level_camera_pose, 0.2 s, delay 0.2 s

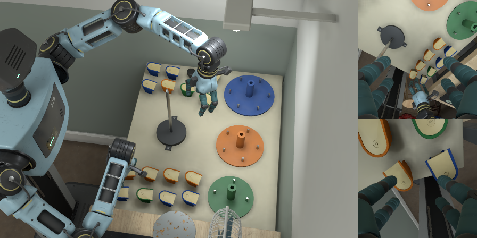R -255 1441 707, -16 98 11, -45 3 -89, 56, tips 19 -36 131, 19 36 131, -19 36 131, -19 -36 131. L 23 1200 848, -15 98 -8, 44 -1 -90, 73, tips 19 44 131, 19 -45 131, -19 -45 131, -19 45 131. Base. Camera 1537, -3 84 54, 100 4 0
R436860427484598511455503411056t500500500i500500500m500500500r500500500 L506800462485598492544499410073t500500500i500500500m500500500r500500500 B500500500

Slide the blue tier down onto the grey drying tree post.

R436861424478598497541507409056 L515822487490591460597500476053t500489499i500514499m500514499r500486499
